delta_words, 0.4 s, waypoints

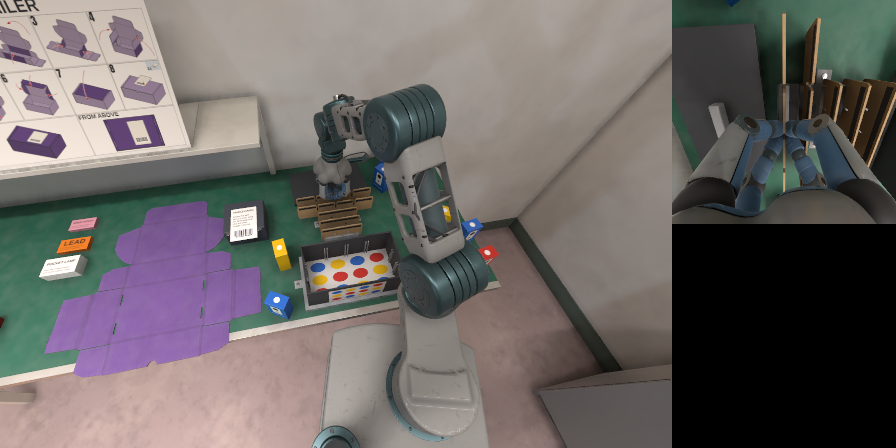R -10 675 574, 0 100 0, -56 0 -83, 5, tips 0 -12 156, 12 0 157, 0 12 157, -12 0 157. Base. Head 6 56. Camera 743, 0 83 56, 100 0 0

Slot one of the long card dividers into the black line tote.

R right 1 up 66 near 4 close 5t500516491i476500484m500475483r525500483
